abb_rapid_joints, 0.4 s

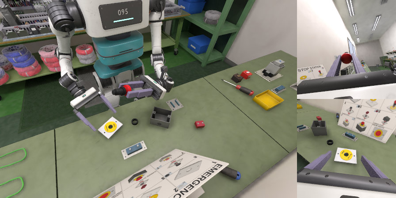R joints -40 10 16 135 -134 49 -35, 367 -253 49, 76 30 -57, 36 -93 0, 123. L joints 16 -4 -25 86 -64 54 -93, 457 -148 289, 14 -89 43, -99 -15 0, 41. Torso joints 380. Base. Camera 782 -267 638, -54 36 -76, 53 85 3
T_ROB_R: MoveAbsJ [-39.6,10.2,16.4,134.7,-133.6,48.5,-34.9], vmax, fine, tool0;
T_ROB_R: g_MoveTo 122.8;
T_ROB_L: MoveAbsJ [16.2,-4.2,-24.9,86.0,-64.5,53.9,-92.7], vmax, fine, tool0;
T_ROB_L: g_MoveTo 40.5;
Set_torso [380.3];
Set_base [0.0,0.0,0.0];

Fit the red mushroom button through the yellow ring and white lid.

T_ROB_R: MoveAbsJ [-36.9,9.6,14.0,130.3,-134.9,46.8,-36.2], vmax, fine, tool0;
T_ROB_L: g_MoveTo 30.1;
